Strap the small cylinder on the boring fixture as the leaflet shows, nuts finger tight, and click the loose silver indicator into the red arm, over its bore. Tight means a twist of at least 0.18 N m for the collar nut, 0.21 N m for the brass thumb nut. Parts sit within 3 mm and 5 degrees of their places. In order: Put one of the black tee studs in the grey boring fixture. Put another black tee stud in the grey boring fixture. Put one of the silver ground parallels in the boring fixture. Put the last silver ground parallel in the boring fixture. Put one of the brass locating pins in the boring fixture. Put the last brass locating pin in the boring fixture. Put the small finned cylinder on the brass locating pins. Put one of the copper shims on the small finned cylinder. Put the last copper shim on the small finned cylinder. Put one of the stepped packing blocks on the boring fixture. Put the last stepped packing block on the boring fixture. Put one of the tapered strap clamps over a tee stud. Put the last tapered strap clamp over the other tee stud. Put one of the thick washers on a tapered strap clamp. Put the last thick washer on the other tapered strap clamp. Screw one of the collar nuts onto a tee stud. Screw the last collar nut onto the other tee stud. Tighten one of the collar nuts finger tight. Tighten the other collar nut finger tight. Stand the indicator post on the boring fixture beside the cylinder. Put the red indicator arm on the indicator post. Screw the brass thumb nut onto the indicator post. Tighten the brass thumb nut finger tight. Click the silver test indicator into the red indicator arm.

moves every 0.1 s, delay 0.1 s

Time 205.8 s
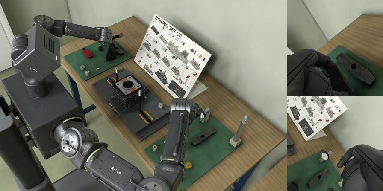C550 R546729411500600500553500585026t513512591i513566591m505537562r492534555l482533550e512694319 L458773567522597511540502408035t513485605i520437605m505437605r491465547l481465543e386711527

L499485500r500501503l501502505e502488501
L499474500r500500502e500480501
Re501497502 L499465499r500500502l500500502e499474501
L499464499t500499500l500500501e500474500
L499468499500499500500r500500502l500500501e501477500
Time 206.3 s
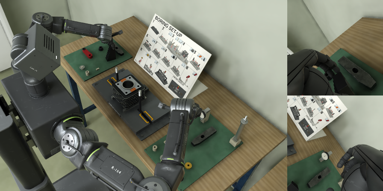C550 R546729411500600500553500585026t513512591i513566591m505537562r492534555l482533550e512693319 L459765567522597512540502408041t513488605i520434605m505434605r492466552l482467548e385704527

L499478500r500500502e500483499
Re500500500 Ll501500501
Lr500500502
hold
Ll500500501
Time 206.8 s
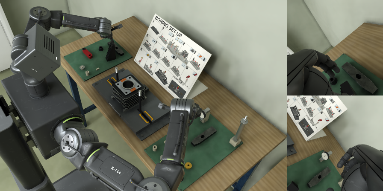C550 R546729411500600500553500585026t513512591i513566591m505537562r492534555l482533550e512693319 L459759568522597512540502409040t513487605i520434605m505434605r492466555l482467549e385699527

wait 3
L499500500
hold
hold
B501503500
L499499500 B503511500
B507524500
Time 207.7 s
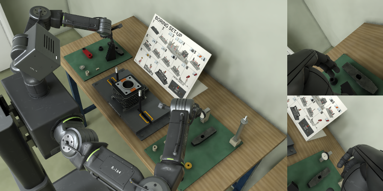C550 R546729412500600501553499585026t513512591i513566591m505537562r492534555l482533550e511693321 L458758569522597512540502409040t513487605i520434605m505434605r492466556l482467550e385699529

B511537500
B515548501
B517556501
B519561501
B519563500
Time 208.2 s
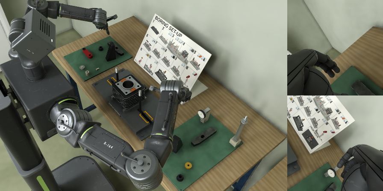C550 R535729440500600500553500585026t513512591i513566591m505537562r492534555l482533550e503693345 L447759597522597512541502409040t513487605i520434605m505434605r492466556l482467550e375699553

B519562500
B517559500
L499499499 B516552501
B513543501
B510532501
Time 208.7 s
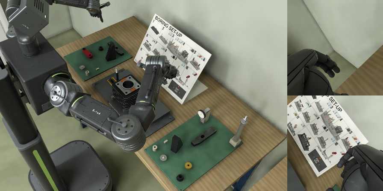C550 R525729466500600500553500585026t513512591i513566591m505537562r492534555l482533550e492693373 L437759622522597511541501409040t513487605i520434605m505434605r492466556l482467550e364699581

B505519500
hold
hold
hold
hold
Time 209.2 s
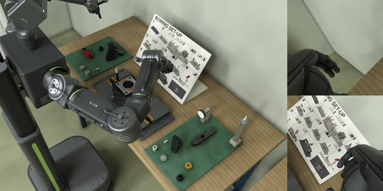C550 R523729469500600501553499585026t513512591i513566591m505537562r492534555l482533550e490694377 L436758625522597512541502409040t513487605i520434605m505434605r492466556l482467550e362699585

hold
hold
hold
hold
hold
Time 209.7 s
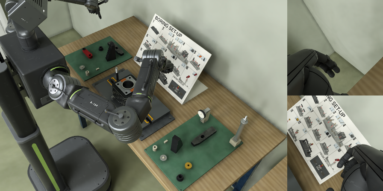C550 R523729469500600500553500585026t513512591i513566591m505537562r492534555l482533550e490693377 L435759626522597512541502409040t513487605i520434605m505434605r492466556l482467550e362699585

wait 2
Ri500501501
Rt501497505i500505507m500500507
Rt502490511i502513512m499506523
Rt502483513i505518512m499528539
Rt500482508i505516506m500548535
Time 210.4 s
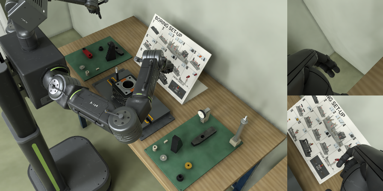C550 R523729469500600500553500585038t514506599i514576601m504538577r492534555l482533550e490693377 L435759626522597512541502409040t513487605i520434605m505434605r492466556l482467550e362699585

Ri505506501m501542519
Rt498494499i503503499m501529504
Rt499497499m501513499
hold
R500500497500502500500t500508501i501498500m500493500 L500499498500502500500t499501500i500499500m500499500
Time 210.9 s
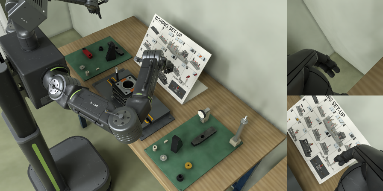C550 R523729469500600500553500585080t513490603i519585605m505588605r492534555l482533550e490693377 L435759626522597512541502409040t513487605i520434605m505434605r492466556l482467550e362699585

R501502492501506501500t500514501i500492500m500487500 L501499495500507500500e496494499
R503505486502511502500t500516501i500491500m500487500 L503498490500516501500e492492499
R505509479503517503500t500513500m500488500 L505497483499527502500e483492498
R506511475503521504500t500506500i500493499m500489500 L507496477499537503500e478498498
R507512472503524504500t500506500i500491499m500495500 L509496473499544504500e473502497
